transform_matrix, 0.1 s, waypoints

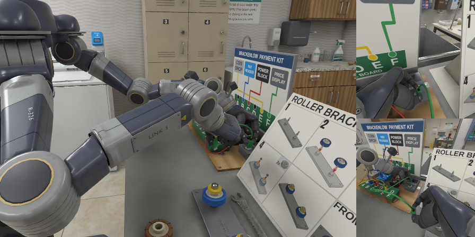R 525 -179 140, -5 57 -82, 100 10 0, 5, tips 7 32 124, 16 59 125, 6 45 63, -10 43 56, -22 42 51. L 696 -72 68, -7 -57 -82, -100 -1 9, 5, tips 17 -32 124, 16 -60 126, 7 -45 63, -10 -43 56, -22 -42 51. Base. Camera 305 -746 426, 18 92 -35, 98 -19 0
right matrix: -0.080 0.995 -0.053 0.525 0.818 0.096 0.567 -0.179 0.569 0.002 -0.822 0.140; gripper: 0.005; thumb: 0.007 0.032 0.124; index: 0.016 0.059 0.125; middle: 0.006 0.045 0.063; ring: -0.010 0.043 0.056; little: -0.022 0.042 0.051
left matrix: 0.061 -0.996 -0.073 0.696 -0.822 -0.008 -0.570 -0.072 0.567 0.094 -0.818 0.068; gripper: 0.005; thumb: 0.017 -0.032 0.124; index: 0.016 -0.060 0.126; middle: 0.007 -0.045 0.063; ring: -0.010 -0.043 0.056; little: -0.022 -0.042 0.051
base: 0.000 0.000 0.000

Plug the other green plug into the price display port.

right matrix: -0.080 0.995 -0.054 0.526 0.818 0.096 0.567 -0.179 0.569 0.001 -0.822 0.140; gripper: 0.000; thumb: 0.011 0.044 0.121; index: 0.018 0.048 0.122
left matrix: 0.051 -0.997 -0.061 0.694 -0.787 -0.003 -0.617 -0.070 0.615 0.080 -0.785 0.062; gripper: 0.000; thumb: 0.019 -0.062 0.111; index: 0.022 -0.029 0.111; middle: 0.006 -0.045 0.063; ring: -0.011 -0.042 0.056; little: -0.021 -0.041 0.052
base: 0.000 0.001 0.000
